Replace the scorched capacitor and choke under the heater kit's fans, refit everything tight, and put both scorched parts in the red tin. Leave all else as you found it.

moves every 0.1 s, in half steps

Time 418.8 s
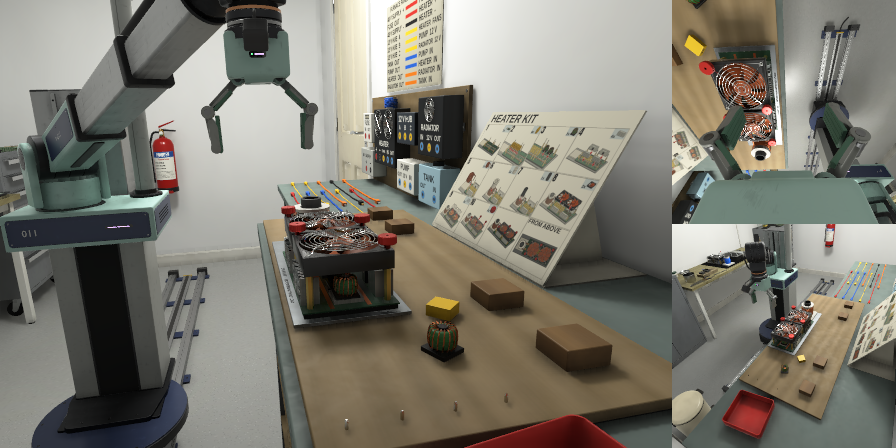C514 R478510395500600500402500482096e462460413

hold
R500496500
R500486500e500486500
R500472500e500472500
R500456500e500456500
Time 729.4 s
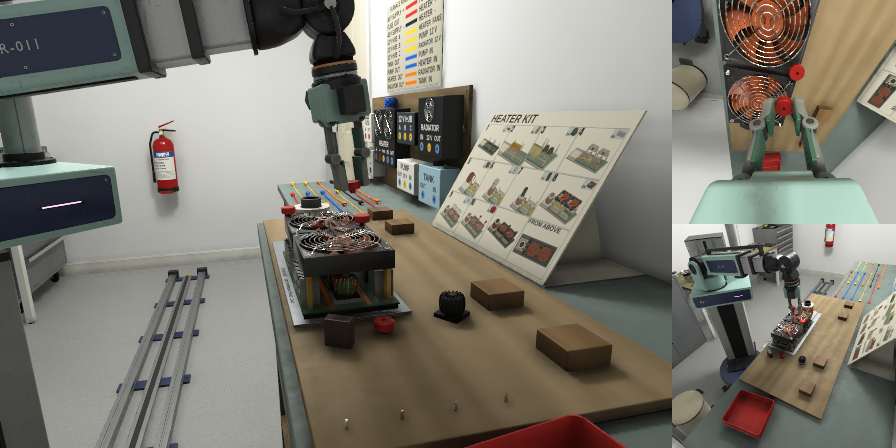C514 R503521419513599501585488552022e471468415

R390512489486364507500
R416540490487374513500
R440558491489392518500
R464564494493420518500
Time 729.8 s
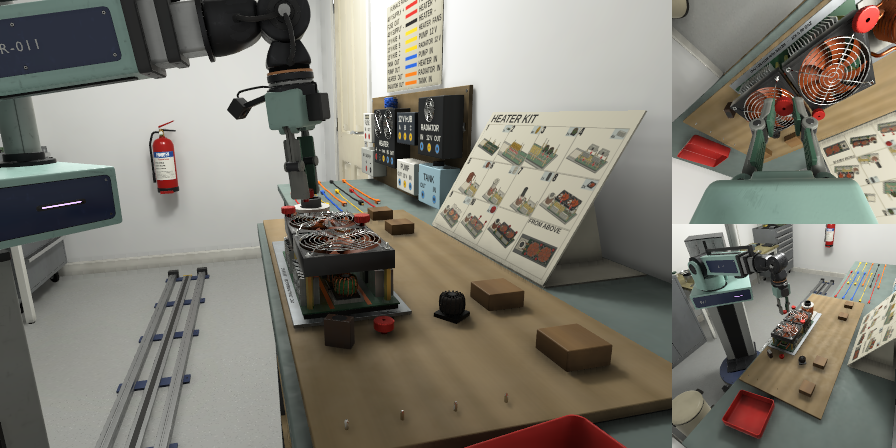C514 R488526417507600501531497595022e460472413

R480558497495448514500
R492540500498472510500
R496522500
R500510500
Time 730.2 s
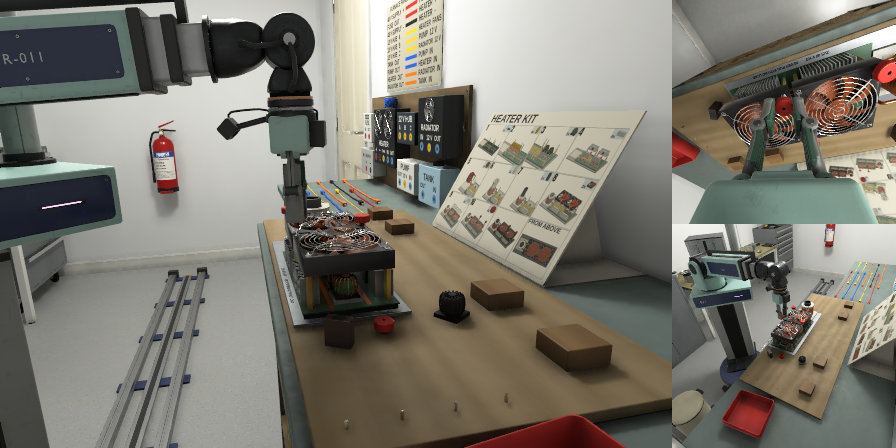C514 R486533417500600500509500600022e461478414

R500504500
hold
hold
R500508500
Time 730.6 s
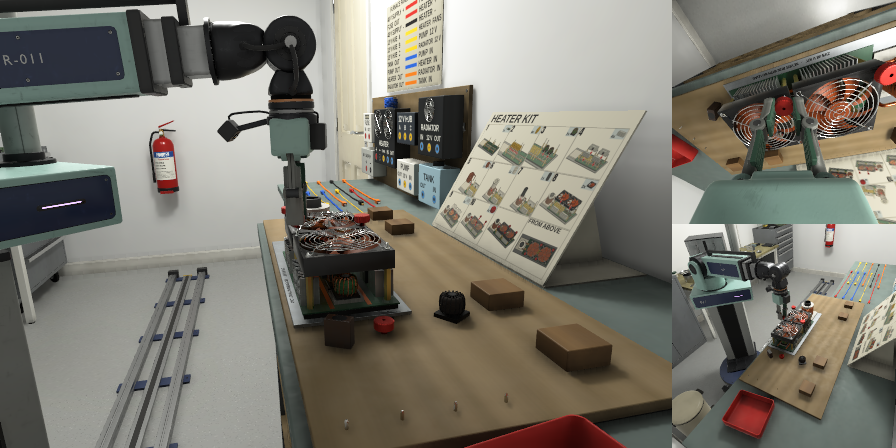C514 R486534417500600500508500600022e461478414

R500514500
R500514500
hold
R500504500
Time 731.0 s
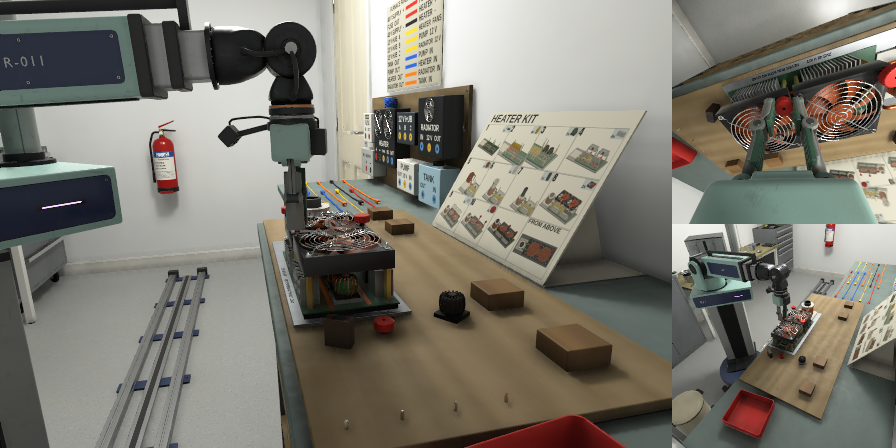C514 R486536417500600500509500600022e461480414

hold
hold
R500500500
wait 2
R500500500500550500505
R500500500500600500500
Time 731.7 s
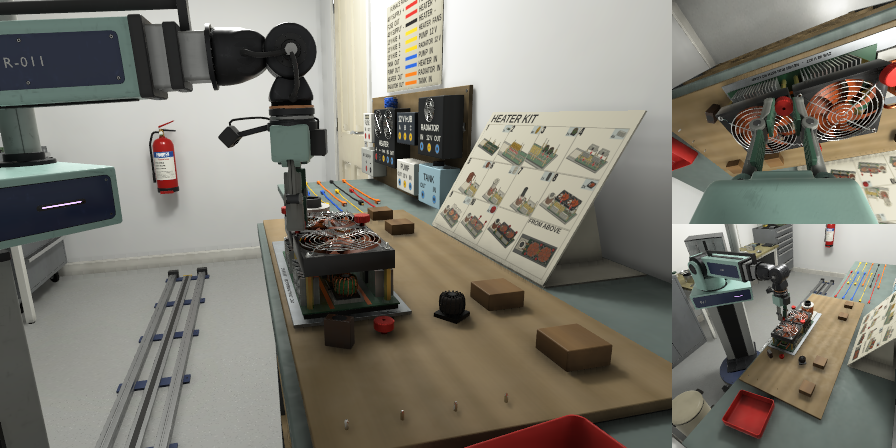C514 R486536417500600500514500599022e461480414

R500500500500640500500
R500500500500654500500
R500500500500660500500
R498500500500662500500
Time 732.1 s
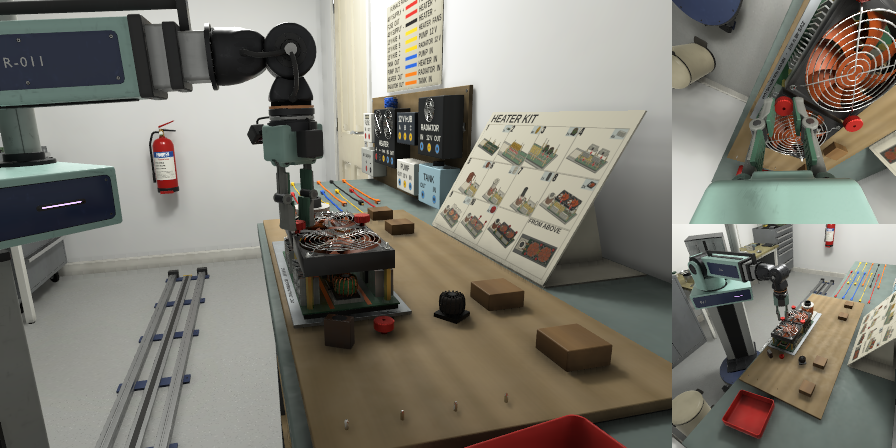C514 R486536417500600500580500560022e461480413

R498500500500662500500
R498500500500662500500
R498500500500662500500
R498500500500662500500
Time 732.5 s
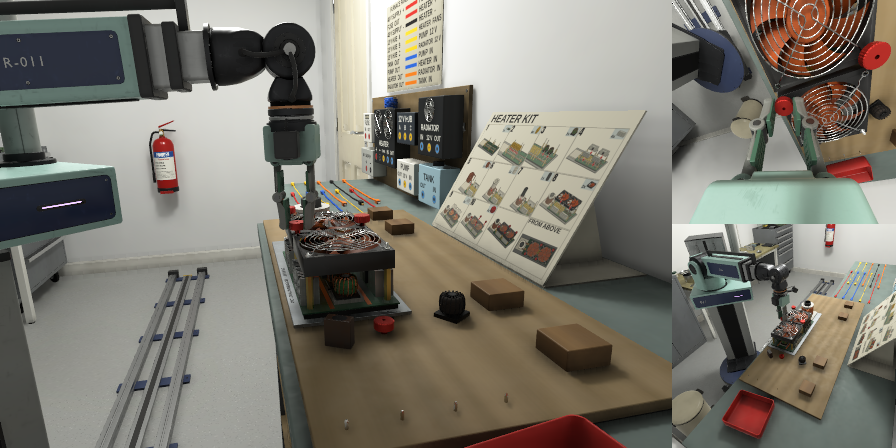C514 R486536417500600500597500475022e461480413

R498500500500664500500
R498500500500664500500
R498500500500664500500
R498500502500662502500
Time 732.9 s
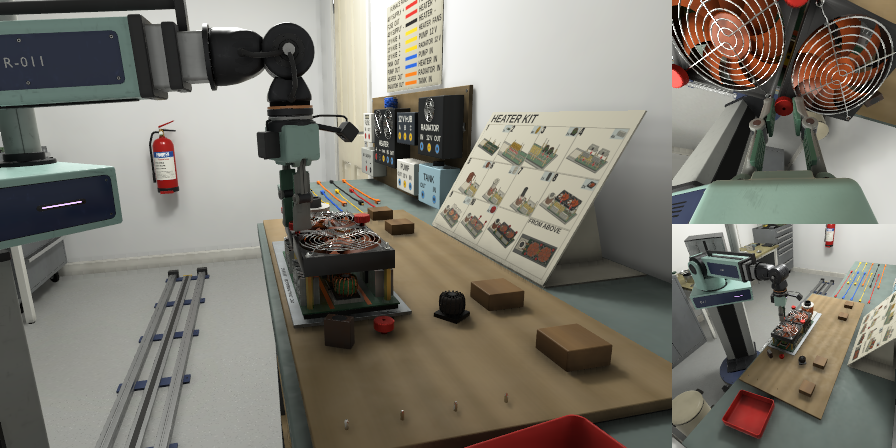C514 R485536417500600500541500409022e460480413

R498500502500662502500
R500500502500664500500
R500500502500664500500
R500500502500664500500
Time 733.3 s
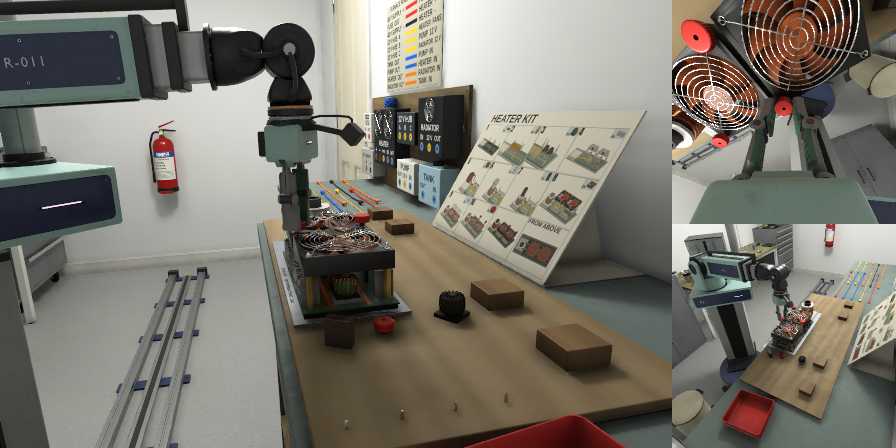C514 R485536417500600500454500411022e461480414

R500500502500662500500
R500500502500662500500
R500500500500664500500
R500500500500664500500
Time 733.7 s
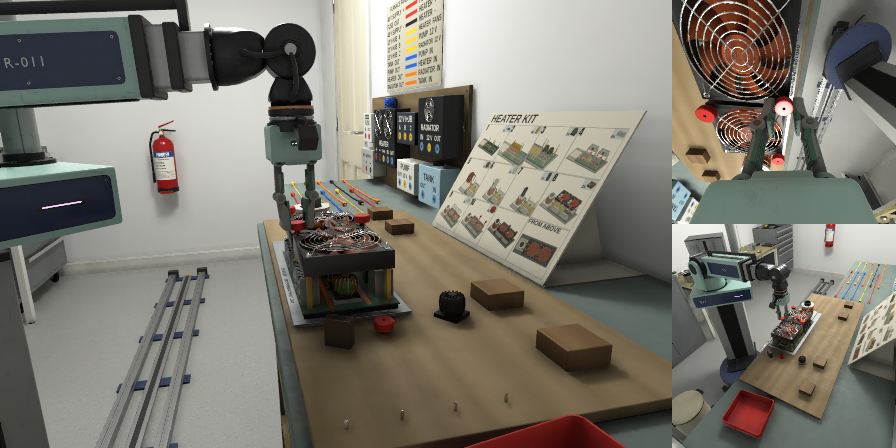C514 R486536417500600500402500480022e461480414

R500500500500664500500
R500500500500662500500
R500500500500662498500
R500500500500654498500
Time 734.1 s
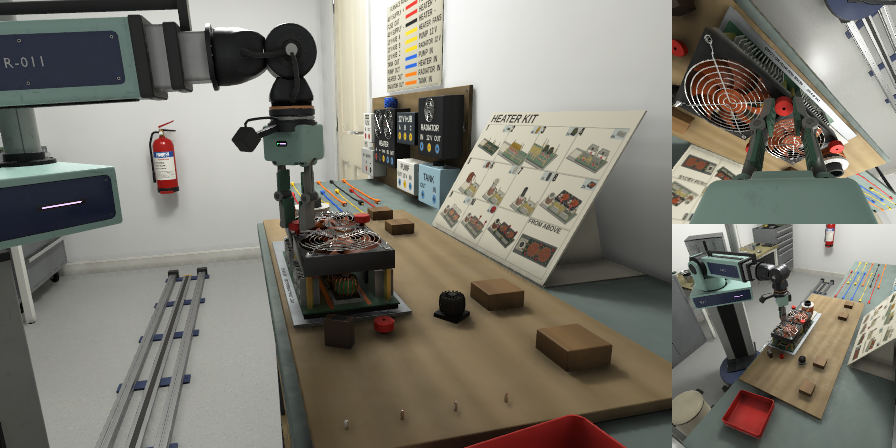C514 R486536417499600500423500564022e461480414

R500500500500614500500
R500500500500566500500
hold
hold
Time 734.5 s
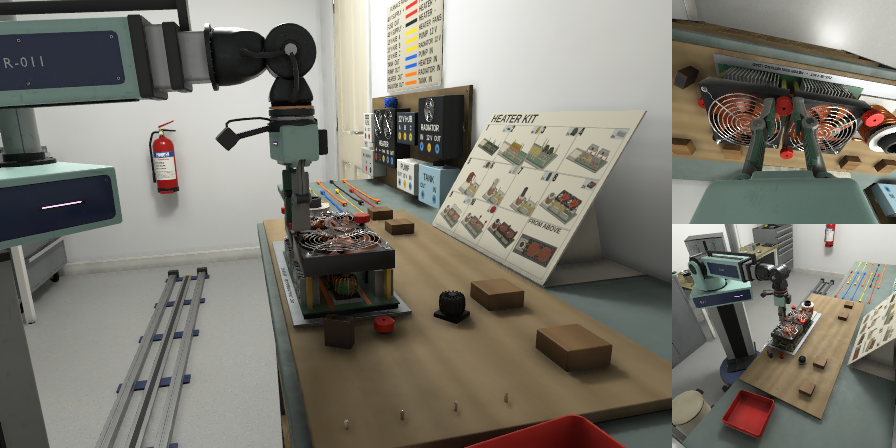C514 R486536417500600500463500593022e461480414

hold
hold
R500500500500452500510
R498500500500402500508
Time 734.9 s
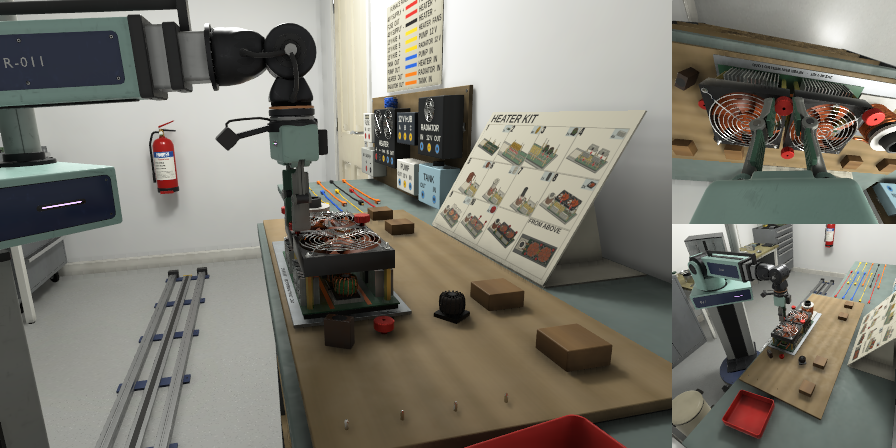C514 R486536417500600500459500591022e461480413

R498500500500360500500
R498500500500344500500
R500500500500340500500
R500500500500338500500
